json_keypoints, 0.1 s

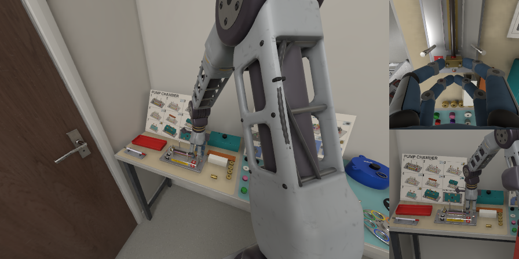R 767 -13 68, 0 0 -100, 76 -64 0, 27, tips 18 -22 146, 18 21 146, -18 5 147, -18 -7 147. Base. Head -18 33. Camera 297 162 541, 80 -26 -54, -31 -95 0
{"arm": {"points": [766.5, -12.5, 188.3, 748.9, 2.5, 68.2, 785.0, -27.9, 68.4], "thumb": [18.4, -21.9, 146.1], "index": [18.4, 21.3, 146.3], "middle": [-18.4, 5.2, 146.7], "ring": [-18.4, -6.6, 146.7]}, "base": [0.0, 0.0, 0.000], "head": [-0.319, 0.574]}

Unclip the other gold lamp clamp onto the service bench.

{"arm": {"points": [766.3, -12.4, 188.4, 755.9, -3.4, 68.4, 777.8, -21.8, 68.5], "thumb": [18.4, 16.9, 123.2], "index": [18.4, -31.2, 108.6], "middle": [-18.4, -43.3, 99.7], "ring": [-18.4, 41.9, 100.6]}, "head": [-0.316, 0.574]}
